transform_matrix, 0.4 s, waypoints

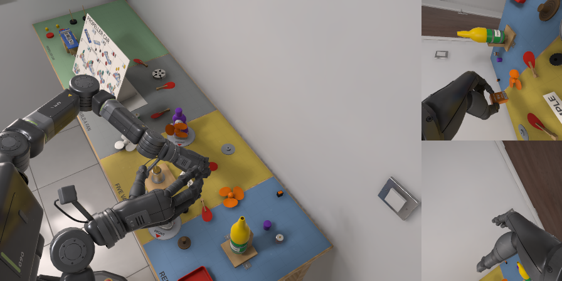R 453 -6 576, 37 90 -23, 92 -31 24, 96, tips 15 -12 123, 21 106 124, 4 106 125, -13 107 122, -28 104 102. L 547 296 150, 56 44 -71, -62 79 0, 11, tips 15 -28 124, 15 -64 125, 7 -45 62, -10 -43 56, -22 -42 51. Base. Camera 493 -425 1168, 7 64 -77, 99 -10 0
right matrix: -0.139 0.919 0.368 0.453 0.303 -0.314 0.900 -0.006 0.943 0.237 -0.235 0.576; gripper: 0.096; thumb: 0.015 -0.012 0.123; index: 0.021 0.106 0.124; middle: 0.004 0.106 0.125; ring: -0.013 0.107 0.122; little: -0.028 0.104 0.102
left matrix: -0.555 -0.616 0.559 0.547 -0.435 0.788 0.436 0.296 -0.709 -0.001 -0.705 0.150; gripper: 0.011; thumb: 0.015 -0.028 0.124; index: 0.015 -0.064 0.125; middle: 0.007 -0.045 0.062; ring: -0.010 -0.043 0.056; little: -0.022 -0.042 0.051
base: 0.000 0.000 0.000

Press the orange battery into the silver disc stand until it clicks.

right matrix: -0.140 0.919 0.368 0.451 0.303 -0.314 0.900 -0.008 0.943 0.237 -0.234 0.576
left matrix: -0.554 -0.616 0.560 0.545 -0.434 0.788 0.437 0.295 -0.710 -0.001 -0.704 0.151; gripper: 0.000; thumb: 0.017 -0.046 0.119; index: 0.018 -0.047 0.119; ring: -0.010 -0.044 0.055; little: -0.021 -0.041 0.051
base: -0.054 -0.026 0.002
